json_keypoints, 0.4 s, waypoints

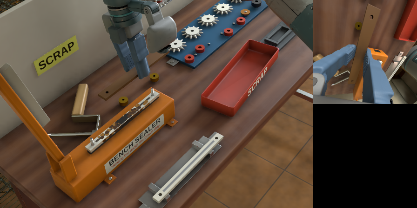R 649 215 84, -19 -8 -98, -89 -40 21, 25. Base. Camera -109 459 740, 68 -24 -69, -41 -91 -8
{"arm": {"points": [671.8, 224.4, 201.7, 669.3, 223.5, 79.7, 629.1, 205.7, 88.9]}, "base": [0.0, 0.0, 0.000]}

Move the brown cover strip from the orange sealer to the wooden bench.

{"arm": {"points": [687.6, 213.8, 143.8, 683.1, 211.5, 22.5, 650.0, 196.3, 29.7]}, "base": [0.2, 0.1, 0.000]}
